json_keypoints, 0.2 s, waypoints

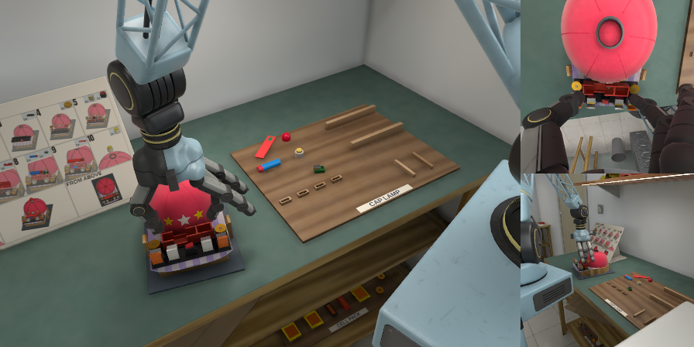R 568 228 121, 0 -1 -100, -50 -87 1, 79, tips 0 -52 177, 30 119 162, 0 50 178, -30 118 162. Camera 77 481 656, 56 -52 -64, -71 -70 -6
{"arm": {"points": [568.3, 229.1, 241.4, 592.9, 271.2, 121.1, 543.5, 185.6, 121.7], "thumb": [0.0, -52.2, 177.0], "index": [30.3, 118.9, 161.8], "middle": [0.0, 49.9, 178.3], "ring": [-30.3, 117.7, 162.3]}}

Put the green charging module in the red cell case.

{"arm": {"points": [568.2, 229.4, 241.0, 592.3, 270.9, 120.7, 543.7, 186.4, 121.3], "thumb": [0.0, -51.4, 176.4], "index": [30.3, 124.3, 157.3], "middle": [0.0, 49.3, 178.3], "ring": [-30.3, 123.8, 157.7]}}
